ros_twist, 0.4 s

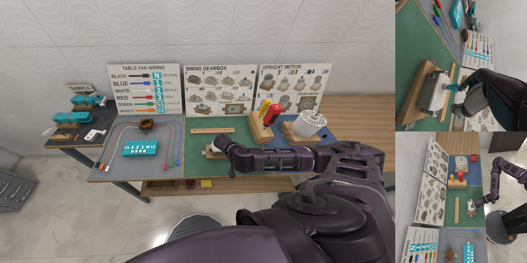R 405 -234 936, 46 -50 -74, 77 64 5, 19, tips 13 17 105, 14 60 105, 6 36 62, -9 34 55, -18 33 50. Base. Head -17 52. Camera 122 -25 1450, 59 -18 -79, -29 -96 0

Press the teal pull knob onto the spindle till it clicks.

twist: {linear: {x: 0.037, y: 0.031, z: 0.011}, angular: {x: 0.00, y: 0.00, z: 0.00}}
gripper: {position: 0.019}
thumb: {thumb_x: 0.000, thumb_y: 0.000, thumb_z: 0.000}
index: {index_x: -0.006, index_y: 0.006, index_z: 0.000}
middle: {middle_x: 0.000, middle_y: 0.000, middle_z: 0.000}
ring: {ring_x: 0.000, ring_y: 0.000, ring_z: 0.000}
little: {little_x: 0.000, little_y: 0.000, little_z: 0.000}
cmd_vel: {linear: {x: 0.000, y: 0.000}, angular: {z: 0.000}}
head: {pan: 0.00, tilt: 0.00}
